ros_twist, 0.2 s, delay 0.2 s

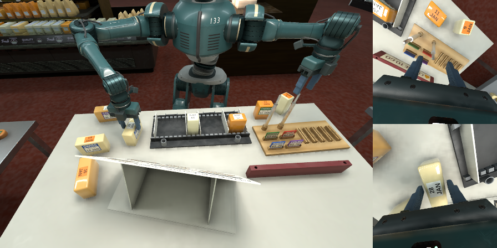R 471 -235 75, 0 0 -100, -7 100 0, 57. L 301 421 232, 0 0 -100, -59 81 0, 57. Base. Camera 894 108 595, -67 -15 -73, -20 98 -2

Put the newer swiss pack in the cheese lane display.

right_twist: {linear: {x: -0.001, y: 0.000, z: -0.020}, angular: {x: 0.00, y: 0.00, z: 0.00}}
right_gripper: {position: 0.057}
left_twist: {linear: {x: 0.000, y: 0.000, z: 0.000}, angular: {x: 0.00, y: 0.00, z: 0.00}}
left_gripper: {position: 0.057}
cmd_vel: {linear: {x: 0.000, y: 0.000}, angular: {z: 0.00}}
